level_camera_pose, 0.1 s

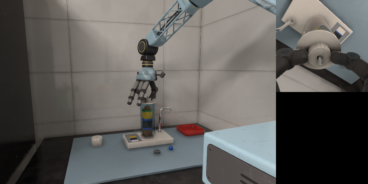R 46 174 954, -3 100 -3, -62 -4 -78, 34, tips 0 -34 158, 30 106 171, 0 23 160, -30 105 172. Camera 415, 0 13 99, 100 1 0
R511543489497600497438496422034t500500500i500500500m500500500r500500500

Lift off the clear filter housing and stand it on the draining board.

R512541489498600497438496422019t500508497i500493504m500488495r500498501
